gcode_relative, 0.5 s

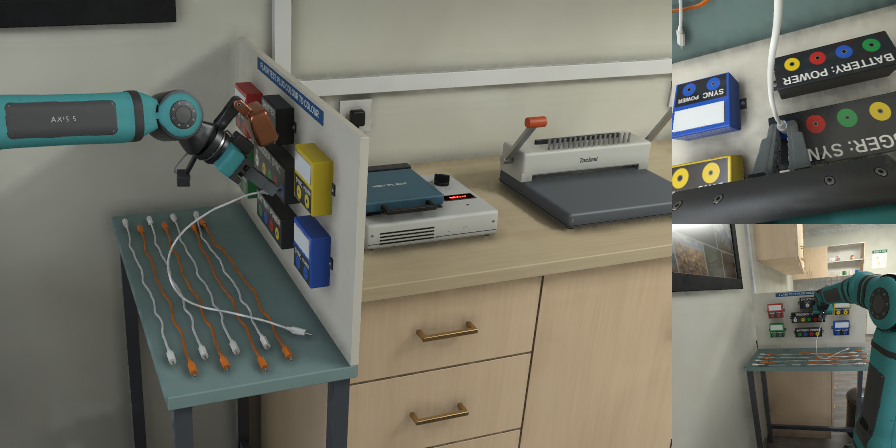R 643 -213 222, 66 -38 -65, 50 87 -1, 10. Base. Camera -421 -1255 797, 71 58 -40, 65 -76 3

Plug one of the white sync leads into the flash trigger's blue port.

G91 G1 X-6.3 Y2.8 Z-0.6 A0.0 B0.0 C0.0 S0.0
M100 (base) 0.1 0.0 0.0
